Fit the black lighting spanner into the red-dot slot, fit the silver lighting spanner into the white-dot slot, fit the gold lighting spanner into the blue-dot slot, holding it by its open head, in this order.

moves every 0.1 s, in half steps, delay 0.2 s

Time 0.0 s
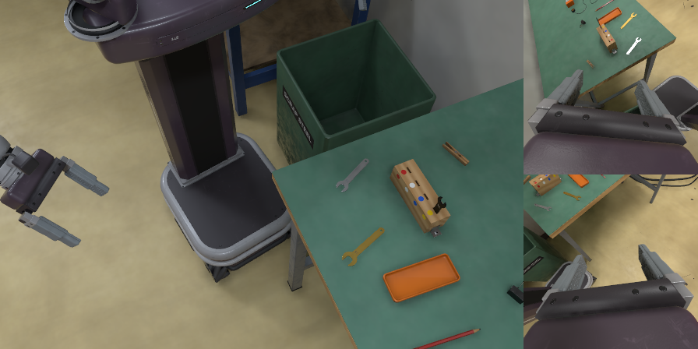C561 R425690336569568473473489404094e392582362 L565686456513563423411541518094e560581503

hold
R500504500 L500504500
R500516500e500516500 L500516500e500516500
R500530500e501532502 L500532500e499532498
R500542500e500544500 L500544500e500544500
R500552500e497552495 L500552500e505552504
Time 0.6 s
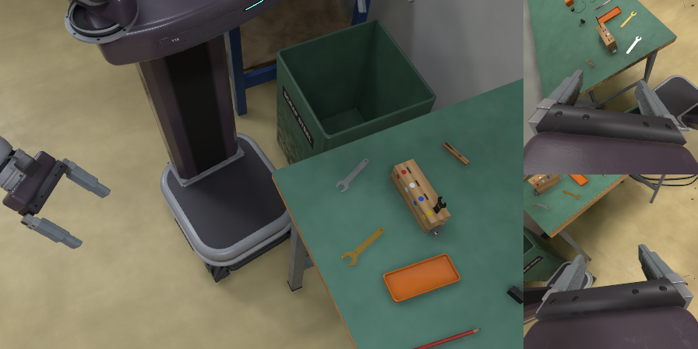C561 R425692336569568473473489404094e391584361 L565689456513563423411541518094e560583503

R500550500e498550497 L500550500e505550504
R500544500e500544500 L500542500e500544500
R500540500e501542502 L500540500e499540498
R500540500e501540502 L500540500e499540498
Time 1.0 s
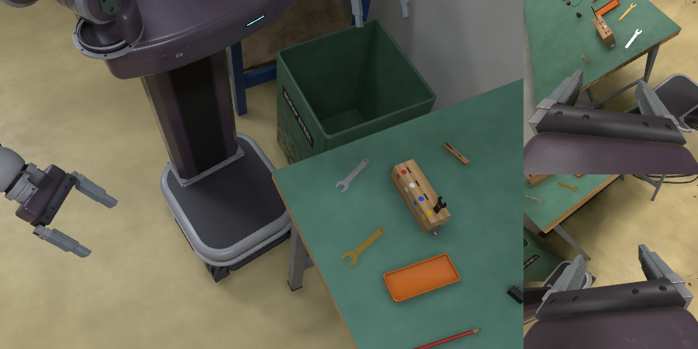C561 R425705336569568473473489404094e391597361 L566701456513563423411541518094e561596504

R500540500e500542500 L500542500e500542500
R500536500e501538502 L500536500e497536499
R500524500e503526505 L500522500e493522495
hold
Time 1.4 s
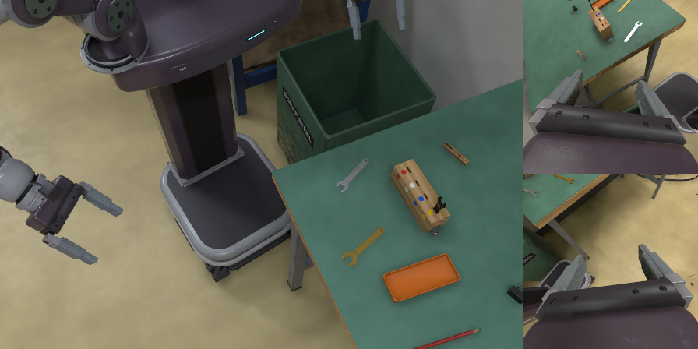C561 R425713336569568473473489404094e391604361 L566709456513563423411541518094e561603504

hold
hold
L500502500
hold
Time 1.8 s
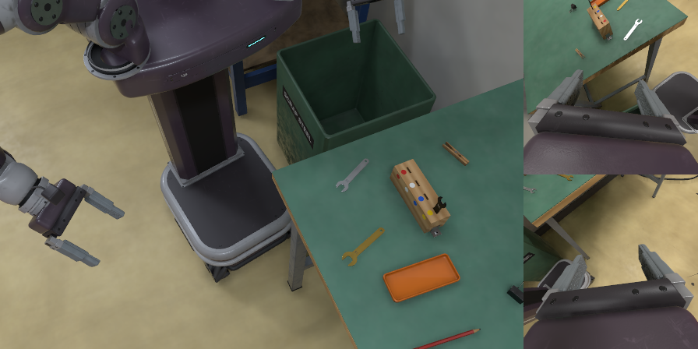C561 R425714336569568473473489404094e392607362 L566711456513563423411541518094e560606503

R505500501
R523500503500498500500
R544498504499494498495
R567498507499490498500
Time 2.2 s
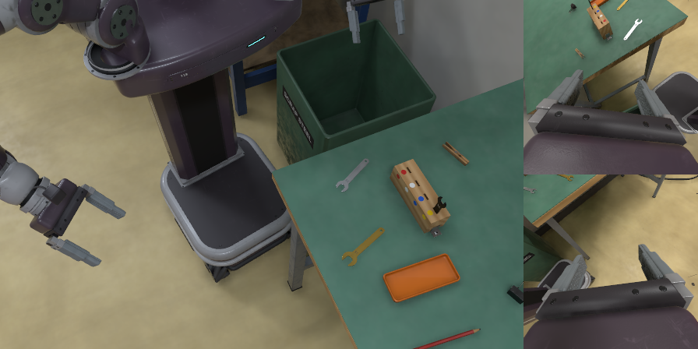C561 R426715337569568473473489404094e392607362 L565711456513563423411541518094e560606503

R588498509499488498492
R607498512498488497500
R619498514498486497496
R625496515500484496500
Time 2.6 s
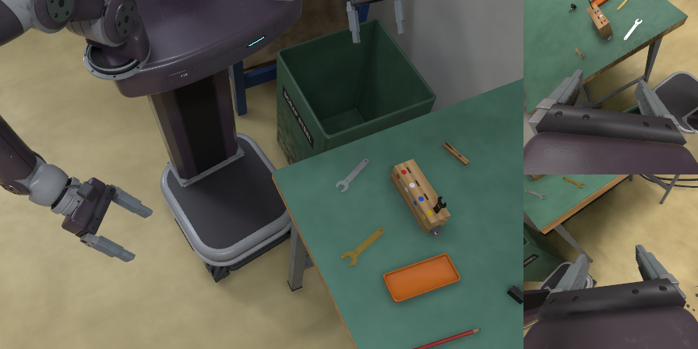C561 R442714338571567478481489403085e401607357 L565711456513563424411541518094e560606503

R626496517499484494495
R625496515497484495500
R625494515497484495496
R625494515499484494500
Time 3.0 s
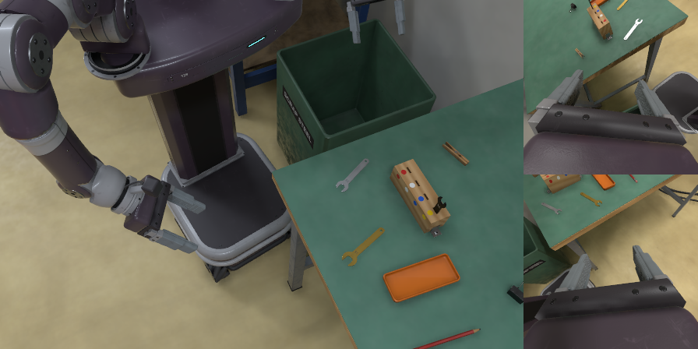C561 R470714341575565486492489401076e423607352 L566711456513563424411541518094e560606503

R625496515499486494500
R625496515497486495500
R625494515497484495500
R622494515500484496500
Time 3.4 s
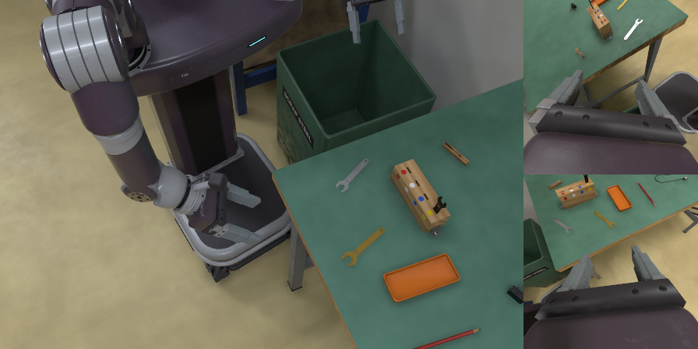C561 R497714344578563494503487401072e447609354 L566711456513563424411541518094e560606503

R622494515500484496500
R623494516499484494500
R623494516499484494500
R622494515497486495500
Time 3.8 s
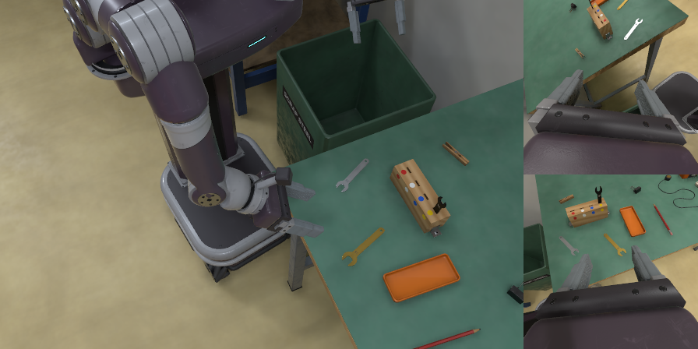C561 R525714347579561504515487402072e465611360 L566711456513563424411541518094e560606503

R619494514497486495500
R616494513500486496500
R608494514500486496500
R588500511497488495500
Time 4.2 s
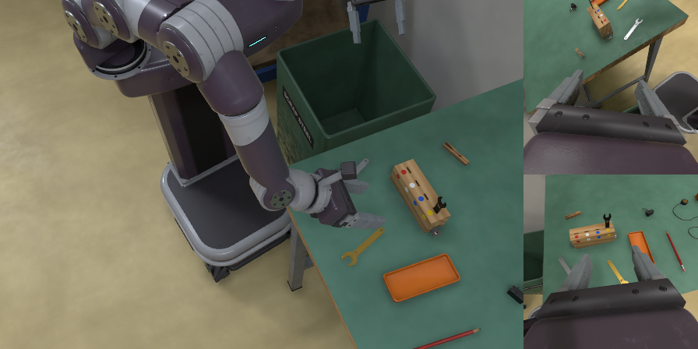C561 R552713350580559513526485405072e480618366 L566712456513563424411541518094e560606503

R566508510498490497500
R543512507498494497500
R528514504498496497500
R517512502
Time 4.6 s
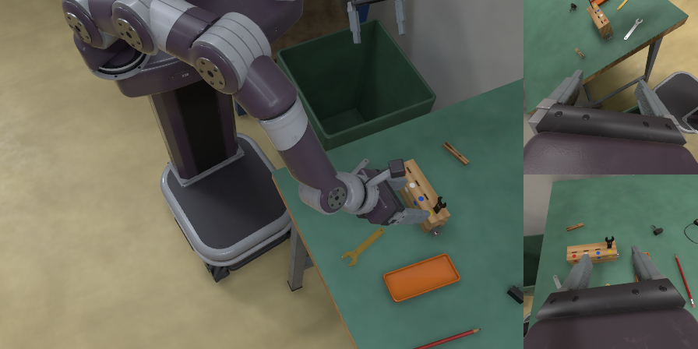C561 R570715352579558520534484408072e488627369 L566712456513563424411541518094e560606503

R508510502499498498500
R505508501
R504504502
hold
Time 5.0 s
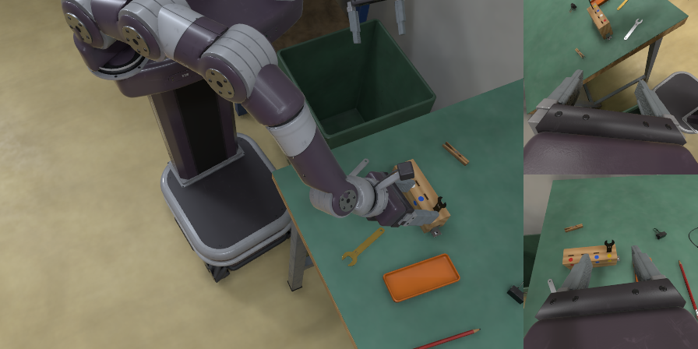C561 R574718353580557521536483408072e491634369 L566711456513563424411541518094e560606503

hold
hold
R497498499502498499500
hold
R497498499500500500500
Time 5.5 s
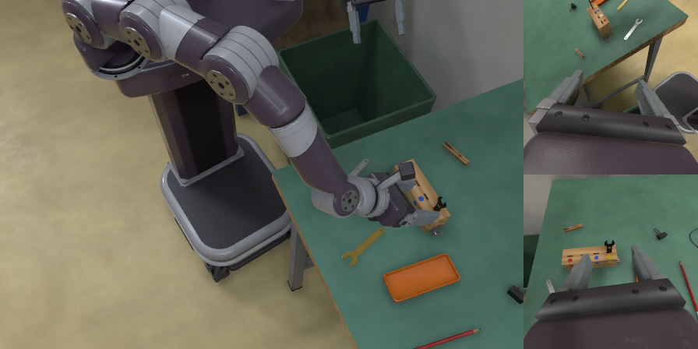C561 R575719353580557521536483408072e491634369 L566711456513563423411541518094e560606503

hold
hold
hold
hold
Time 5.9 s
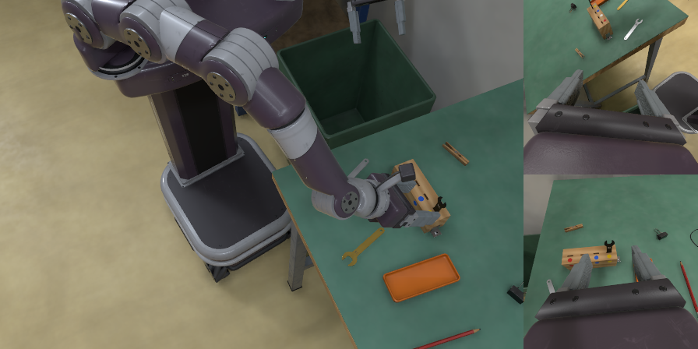C561 R575719353580557521537483409072e491635369 L566712456513563423411541518094e560606503

R497496502
R494496501
hold
hold
R510510506498500501484
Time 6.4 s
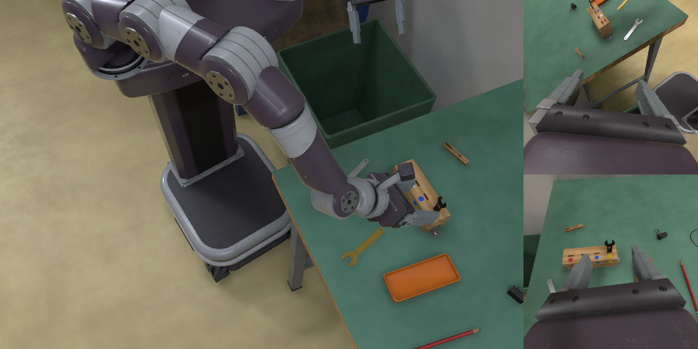C561 R574718353580557521537483409072e491634369 L566711456513563423411541518094e560606503

R522526510498500501469
R531536514498498501500
R539540515
R535534512
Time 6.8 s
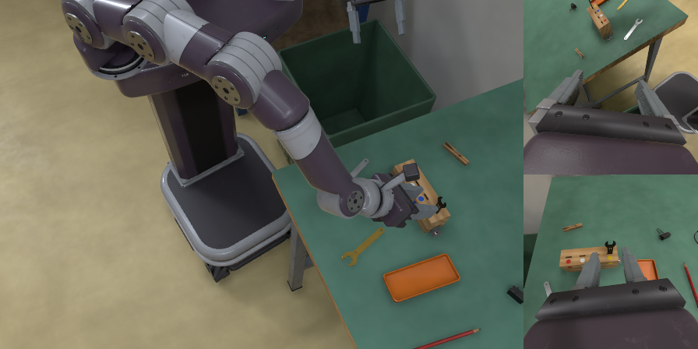C561 R578722354579557521537483409041e492638370 L566711456513563424411541518094e560606503

R527522510
R518512508
R512510505
R508506502
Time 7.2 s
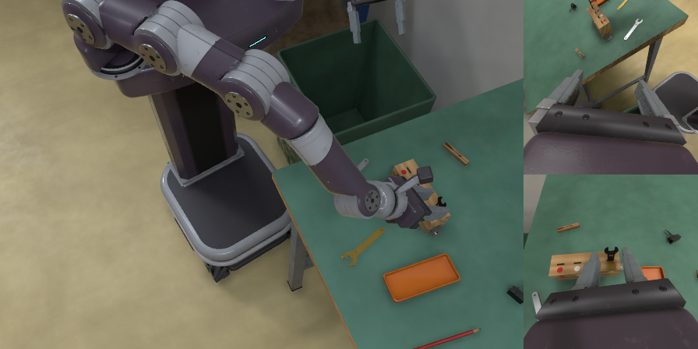C561 R585729357579558522538482409041e496649373 L566712456513563424411541518094e560606503

R505502501
R501500502
hold
hold
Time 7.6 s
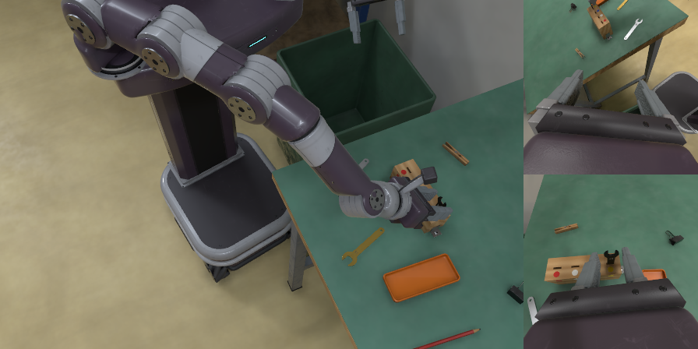C561 R587731357579558521538482409041e496654374 L566712456513563424411541518094e560606503

R498498501500500500460
hold
hold
R496498500
hold
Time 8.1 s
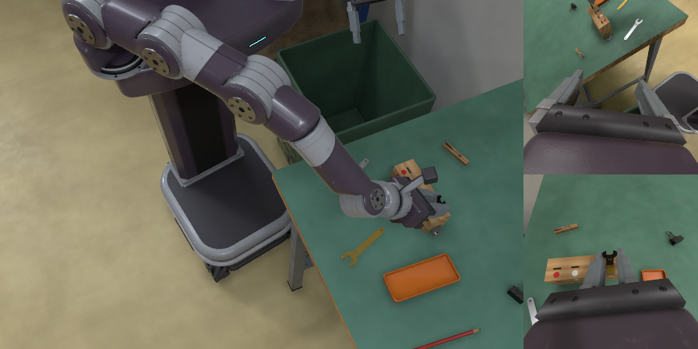C561 R588731357579558521538482409024e496654374 L566711456513563423411541518094e560606503

hold
hold
R498478501
R497460502
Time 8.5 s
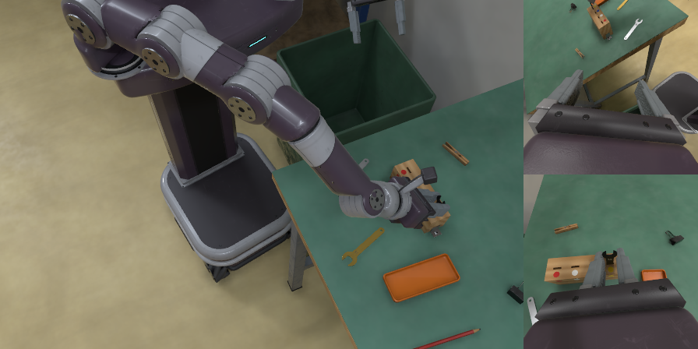C561 R587731357579558521538482409024e496654374 L566712456513563423411541518094e560606503

R497446502
R497440502 L497498502
R497428502
R497416502
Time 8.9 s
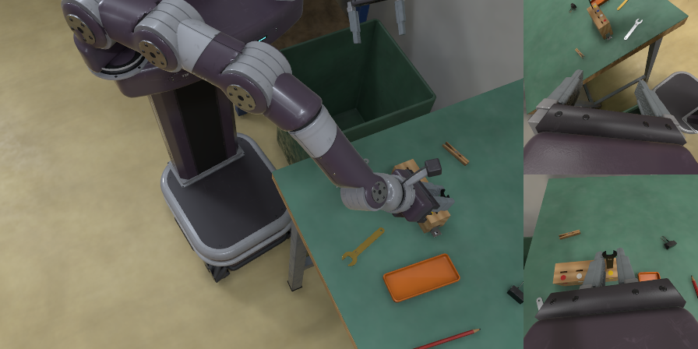C561 R587721357579558521537482409024e496643374 L566712456513563423411541518094e560606503

R493400508
R490394522
R477430564
R464476602
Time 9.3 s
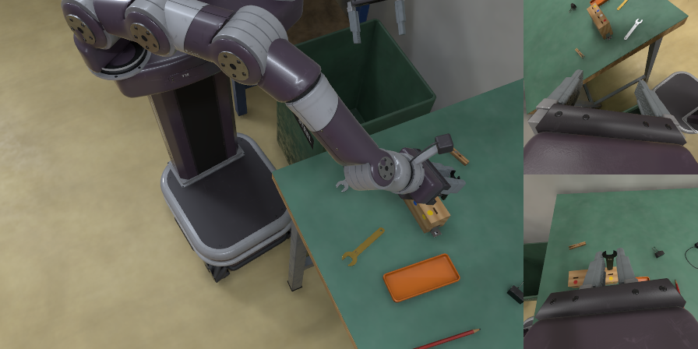C561 R587701359579558521537482409024e494625377 L566712456513563423411541518094e560606503

R464514609
R467538595503498501500
R479558556
R489566518
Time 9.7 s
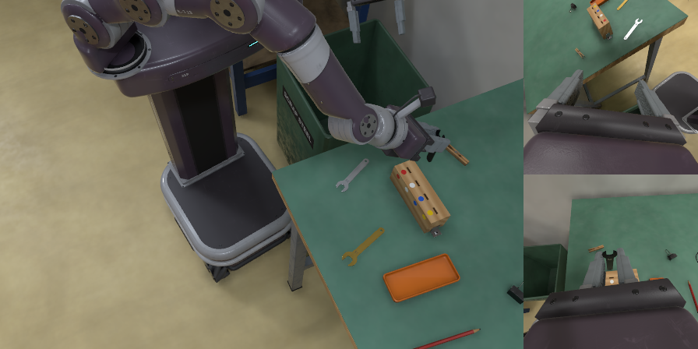C561 R580702381579558521537482409024e493615387 L566712456513563423411541518094e560606503

R497558502500500500500
R499540498
R496526500
R496518500
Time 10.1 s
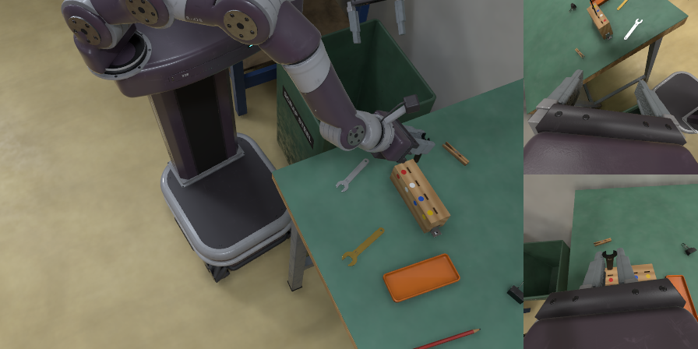C561 R579713383579558522538483409024e496622387 L566711456513563424411541518094e560606503

R497512499
R497506499
R498502501
R498500501
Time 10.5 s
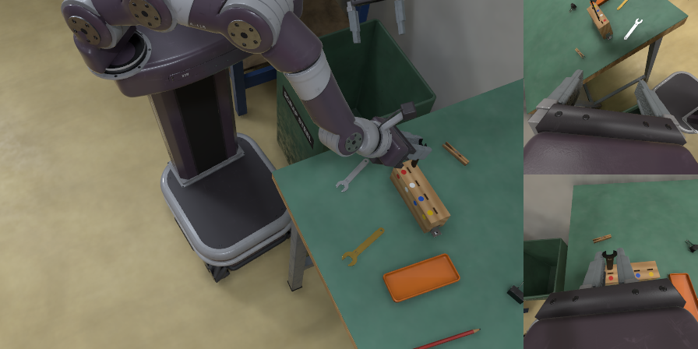C561 R579717383579558522538483409024e497627386 L566711456513563423411541518094e560606503

hold
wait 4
R495498499
R491498496
R488496495
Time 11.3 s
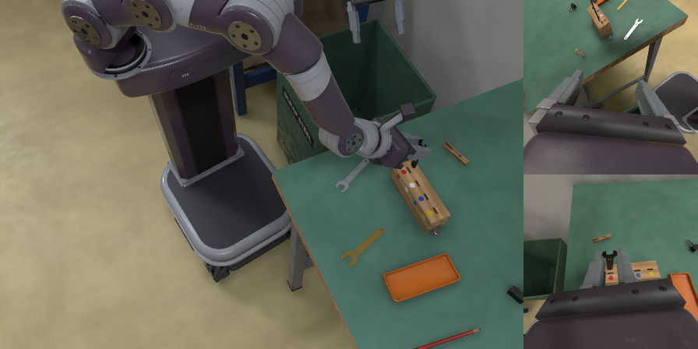C561 R579718383579558522538483409024e497627386 L566712456513563423411541518094e560606503

R489498497
R495502499
R497504499
R498504501
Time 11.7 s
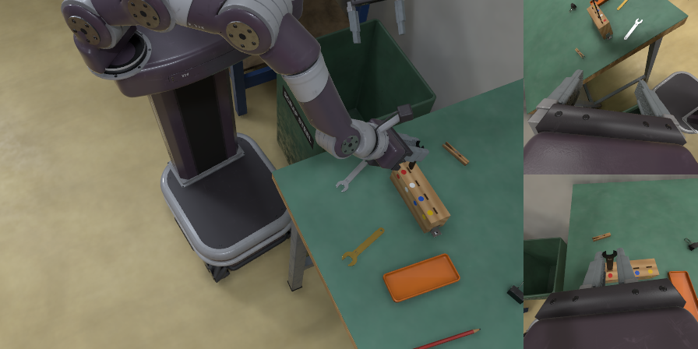C561 R577718382579558522538483409024e497626386 L566711456513563423411541518094e560606503

R498504501
hold
R496502500
R496504500
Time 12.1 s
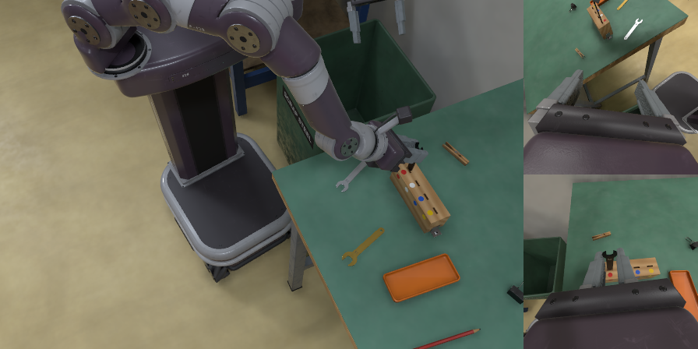C561 R578719382579558522538483409024e497627386 L566712456513563423411541518094e560606503

hold
R498502501
R498504501
R498504501499500503500
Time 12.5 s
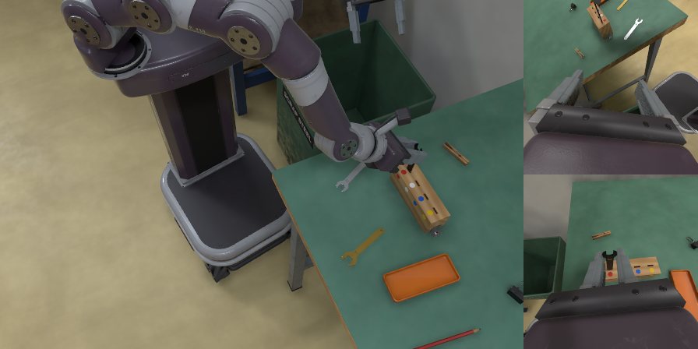C561 R577720382579558522538483409024e497628385 L566711456513563423411541518094e560606503

R500502500
R499500498501500502500
R497498499
hold
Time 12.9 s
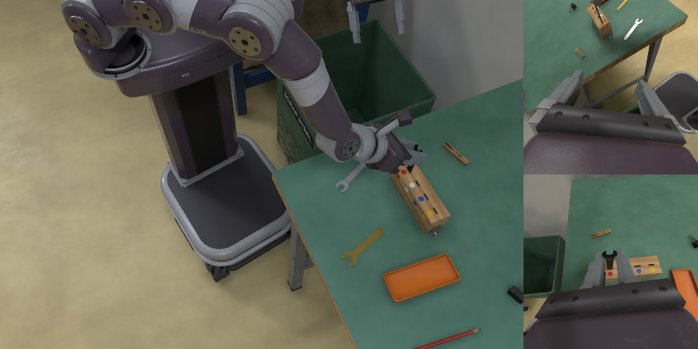C561 R578721382578559522538483409024e497629385 L566712456513563423411541518094e560606503

hold
R497506502
R498516501
R497524499
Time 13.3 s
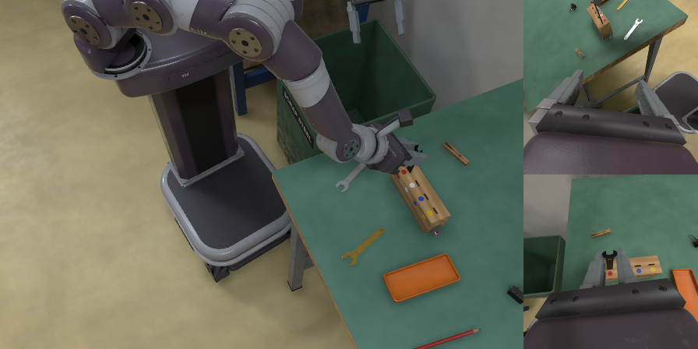C561 R578721382578559522538484409024e497629385 L566711456513563423411541518094e560606503

R497528499
R497526499
R497522499
R496516500
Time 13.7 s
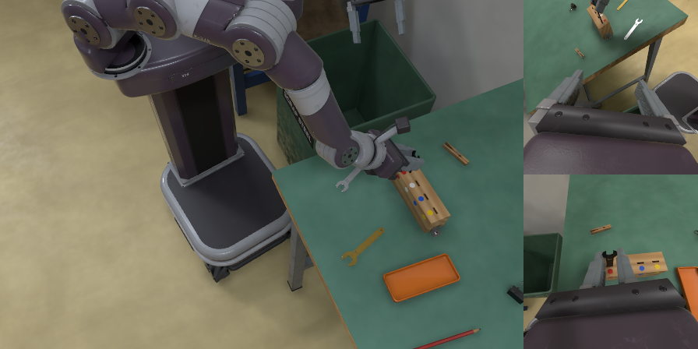C561 R578727382578559522538484409024e498634385 L566712456513563424411541518094e560606503

R497508499500502500510
R497502499500502500505
hold
R497498502
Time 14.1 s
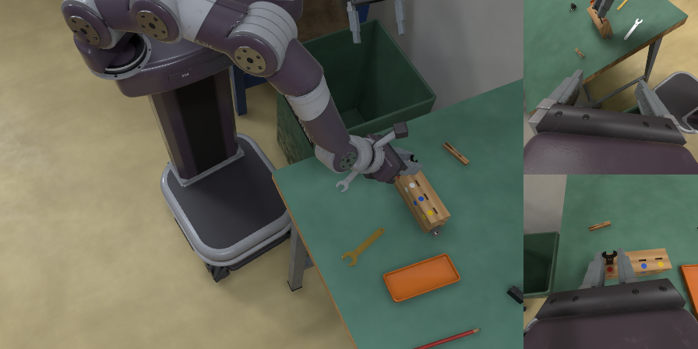C561 R578731382578559522538484409029e499637385 L566711456513563423411541518094e560606503

hold
hold
hold
R480492493
R460486486500498500503
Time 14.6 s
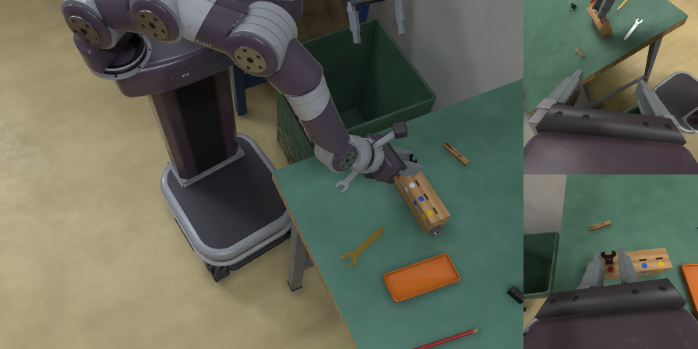C561 R577731382578559522537484409029e499637385 L566712456513563423411541518094e560606503

R438484481500494504500
R417490481502490508510
R403516492506482515500
R396544505508476521500
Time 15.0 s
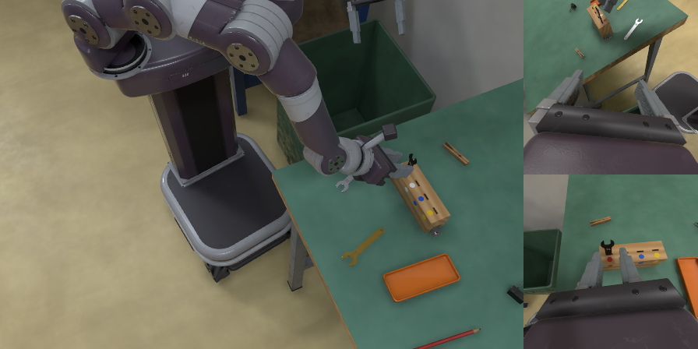C561 R570729380577560523539484409032e496632382 L566712456513563423411541518094e560606503

R409554507508478521500
R428550507506480518500
R456542507503486512500
R479534508502492508500
